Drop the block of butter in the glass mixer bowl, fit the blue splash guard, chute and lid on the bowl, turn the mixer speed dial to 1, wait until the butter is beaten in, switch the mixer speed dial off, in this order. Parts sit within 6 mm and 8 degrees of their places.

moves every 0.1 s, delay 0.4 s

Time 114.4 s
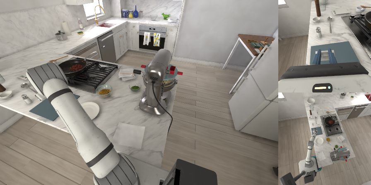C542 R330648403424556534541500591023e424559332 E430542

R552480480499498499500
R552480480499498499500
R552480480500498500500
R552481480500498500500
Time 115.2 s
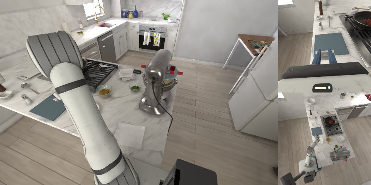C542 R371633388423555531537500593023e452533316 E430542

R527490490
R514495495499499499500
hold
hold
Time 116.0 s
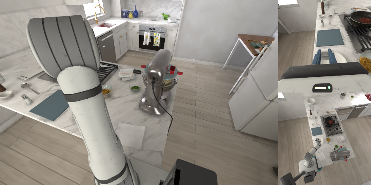C542 R394624379422556528534500594023e466525304 E430542

R500500500 B482500500
B471500501
B462500501
B456500501
B454500501
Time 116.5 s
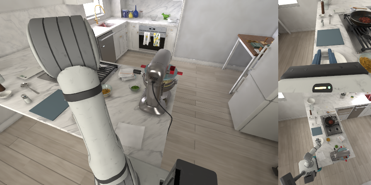C542 R394624380422556528534500594023e465525304 E430542

B456500502
B462500502
B472500502
B484500502
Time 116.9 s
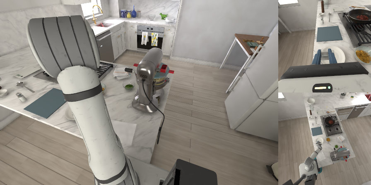C542 R393624380422556528534500594023e464525304 E430542

hold
hold
hold
hold
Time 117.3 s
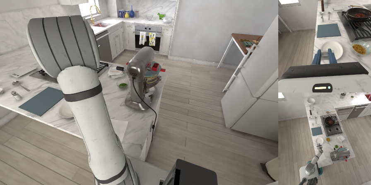C542 R393624380422556528534500594023e466525304 E430542

hold
hold
R513495498 B500500500
R529490496
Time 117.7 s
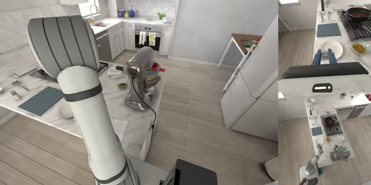C542 R393624380422556528534500594023e466525304 E430542

R544484495
R550482495
R553483494500501500500
R554484491
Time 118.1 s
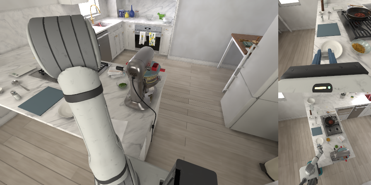C542 R401621379422556528534500594023e469524301 E430542

R555486488
R555488486500500500500
R554490484
R554491482
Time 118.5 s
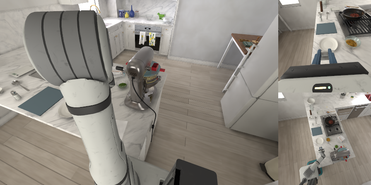C542 R423614376422556529535500594023e477521290 E430542

R554492480499500499500
R553493479
R553493479
R554493481
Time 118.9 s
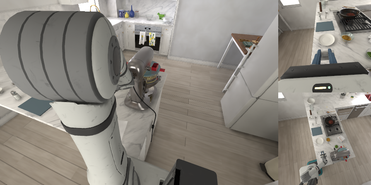C542 R444610370422555530535500594023e480520280 E430542

R556493486500500500500
R557493491
R557493496
R557492501
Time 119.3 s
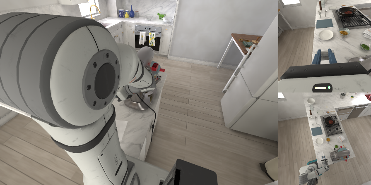C542 R469607361423556530536500593023e480520276 E430542

R556493509500500500500
R555494518
R551497528
R546499537501500500500
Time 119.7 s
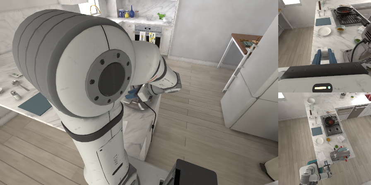C542 R493604359423556530536500593023e485520282 E430542

R537501545
R530502551502500500500
R523502555
R519503557502500500500
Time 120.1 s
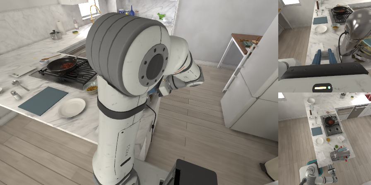C542 R511602369422556530536499593023e499524295 E430542

R517502558
R517502558
R518502558502500501500
R518502558
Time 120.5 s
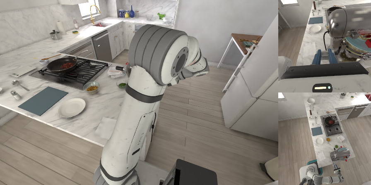C542 R522603393422555530535498594023e511531310 E430542

R518502558502500500500
R517501558
R516501557502500501500
R516502553
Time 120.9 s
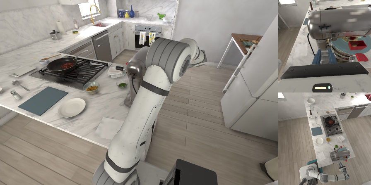C542 R529604414422554530534497594023e520544326 E430542

R512502541
R507501527
R502500513501500500500
R500500505
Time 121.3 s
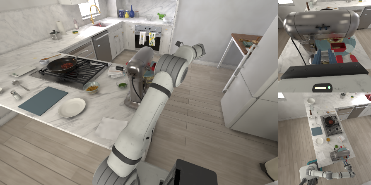C542 R536604436421554530533496594023e528564343 E430542

hold
hold
hold
hold
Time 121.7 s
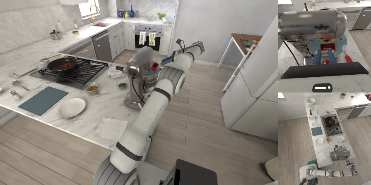C542 R538604443421554531533495594023e531575349 E430542

R492501505502500502500
R484502511503501503500
R478504515503501504500
R477504516504501505500
R481503514504501504500
R485502511503500503500
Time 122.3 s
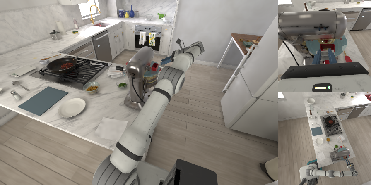C542 R536605444420551532533494594023e529575350 E430542

R491502506501500502500
R497505502
R501505500
R501505499
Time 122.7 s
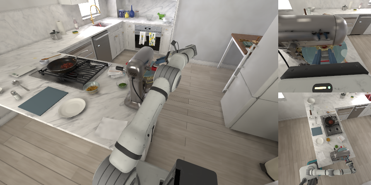C542 R527606451418545535535491593023e526575352 E430542

R501503498
R501502496500500499500
R501502498496500496500
R500504500493500493500
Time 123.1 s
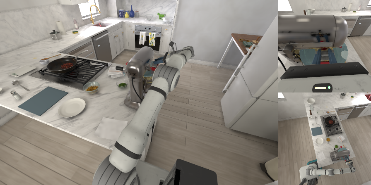C542 R526608451417544535535491593023e526575352 E430542

R498504503491500492500
R497503502491500493500
R498503502494500495500
R499502502
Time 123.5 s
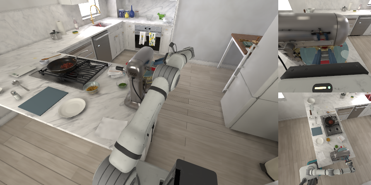C542 R527609451419548534535494593023e525575352 E430542

hold
R500502501
hold
hold
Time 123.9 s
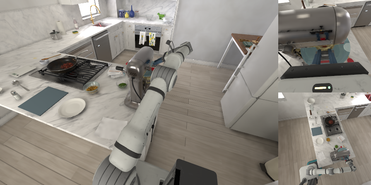C542 R526610452424558528535500594023e524578354 E430542

R500500500
hold
hold
hold
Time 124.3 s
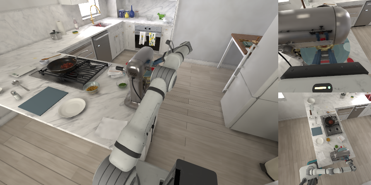C542 R526610452423558529535500594023e524578355 E430542

R500500500500500500516
hold
hold
hold
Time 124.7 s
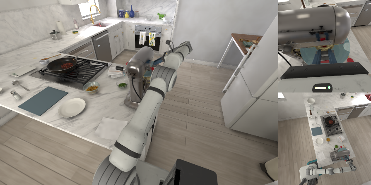C542 R526610452424558528535500594023e524577354 E430542

hold
hold
R504498499500501500511
R514495496500503500500
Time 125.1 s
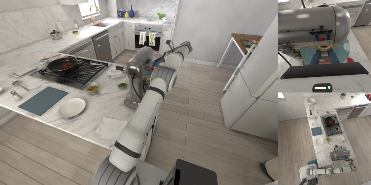C542 R526610452424558528535500594039e524577354 E430542

R522491491501505501500
R524488483505505502500
R517488476509503504500
R502493473513499505500
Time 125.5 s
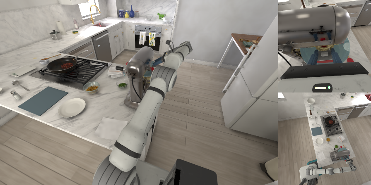C542 R527610451424558529536500593050e525577353 E430542

R490499473514496506500
R484501474515494506500
R485501473516494507500
R485501472516494507500
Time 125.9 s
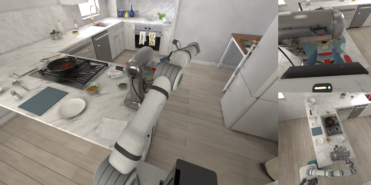C542 R535605443422549539540491591050e527565344 E430542

R485501473515494506500
R486500474514494506500
R488500477513494505500
R491500482510495504500
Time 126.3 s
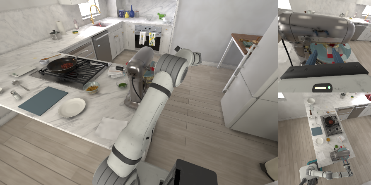C542 R529606433416534542536476590050e525555337 E430542

R493500488506497503500
R496500494503498502500
hold
R501500501500500500500
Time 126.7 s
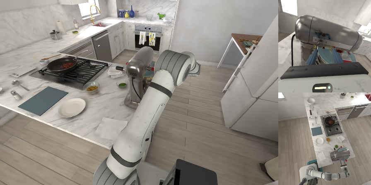C542 R524606422411518541531459586050e525552333 E430542

hold
R500500500
hold
hold
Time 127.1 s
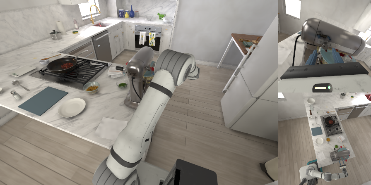C542 R523606420410515540531458585050e525552333 E430542

R493500503500500500492
R486500506
R481500507500499500500
R482499507
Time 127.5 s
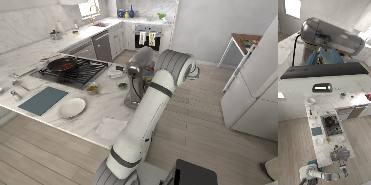C542 R523606420410516540531458585050e525552333 E430542

R484499507
R487499506
R492500503
hold
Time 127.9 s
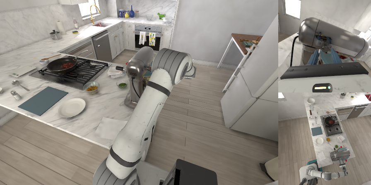C542 R516606423409515539530458585042e522551334 E430542

hold
R500499500500500500460
R499499500500500500460
R500500500500500500460
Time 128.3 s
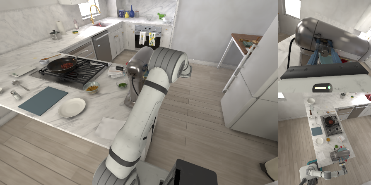C542 R513606425409515540530458585042e520550335 E430542

R500500500500500500460
hold
hold
hold
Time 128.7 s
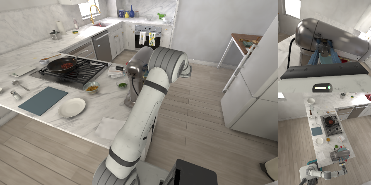C542 R513606425409515540530458585031e520550335 E430542

hold
hold
hold
R500500499495500501500
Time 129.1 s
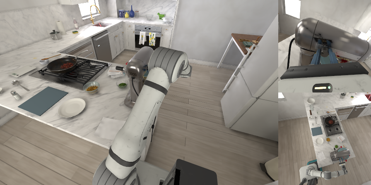C542 R513606425409515540530458585028e520550335 E430542

R500501499490500503500
R500501499486500505500
R500500499484499506500
R500500499482500506500
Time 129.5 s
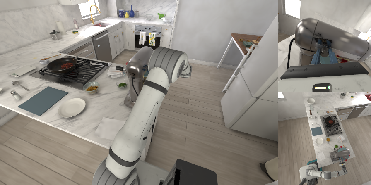C542 R513606425409516539531462587028e520550335 E430542

R500500499482500506500
R500500499482500506500
R500500499482500506500
R500500499481500506500
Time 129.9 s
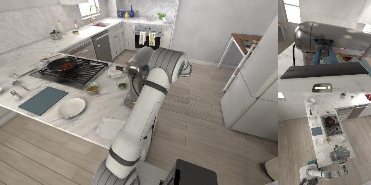C542 R513606425408517536533482593028e521552336 E430542

R500500499481500506500
R500500500482500506500
R500500500483500506500
R500500500484500506500
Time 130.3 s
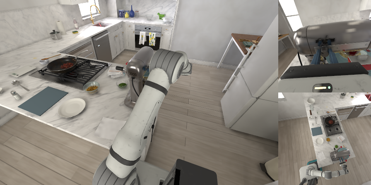C542 R513606424407517531533510594028e521553337 E430542

R500500500487500505500
R500500500493500503500
hold
hold
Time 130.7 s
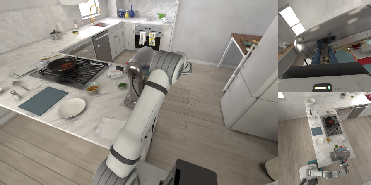C542 R513606424405517527531536588027e522555339 E430542

hold
hold
hold
hold
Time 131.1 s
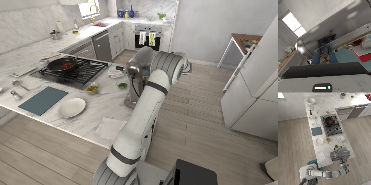C542 R513606424405516526530542586027e522556340 E430542

hold
hold
hold
hold
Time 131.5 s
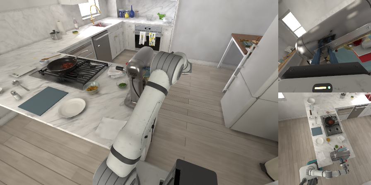C542 R513606424405516526530542586027e522556340 E430542

hold
hold
hold
hold
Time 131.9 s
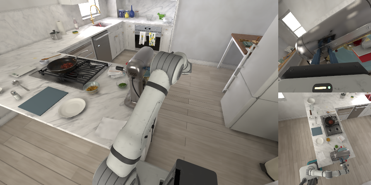C542 R513606424405516526530542586027e522556340 E430542

hold
hold
hold
hold
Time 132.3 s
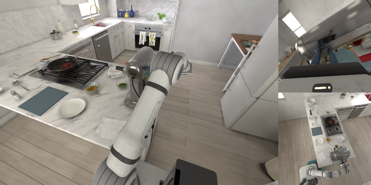C542 R513606424405516526530542586027e522556340 E430542

hold
hold
hold
hold
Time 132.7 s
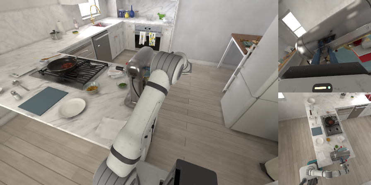C542 R513606424405516526530542586027e522556340 E430542

hold
hold
hold
hold
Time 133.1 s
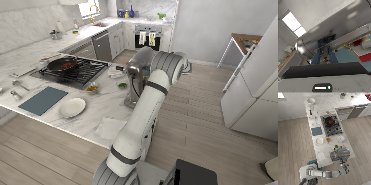C542 R513606424405516526530542586027e522556340 E430542

hold
hold
hold
hold
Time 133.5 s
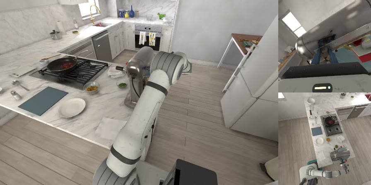C542 R513606424405516526530542586027e522556340 E430542

hold
hold
hold
hold
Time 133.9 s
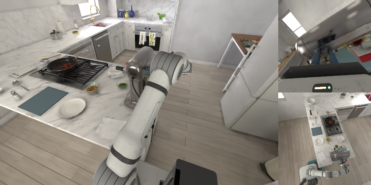C542 R513606424405516526530542586027e522556340 E430542

hold
hold
hold
hold
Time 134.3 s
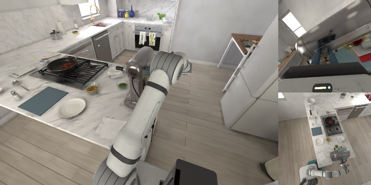C542 R513606424405516526530542586027e522556340 E430542

hold
hold
hold
hold
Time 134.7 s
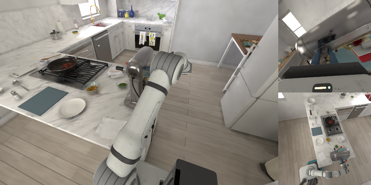C542 R513606424405516526530542586027e522556340 E430542

hold
hold
hold
hold
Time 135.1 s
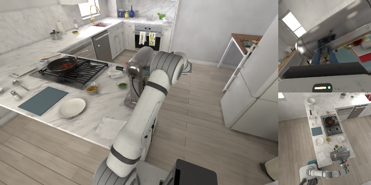C542 R513606424405516526530542586027e522556340 E430542

hold
hold
hold
hold
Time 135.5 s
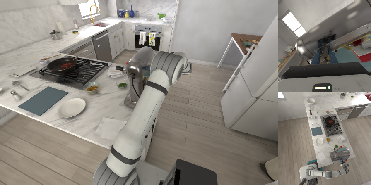C542 R513606424405516526530542586027e522556340 E430542

hold
hold
hold
hold
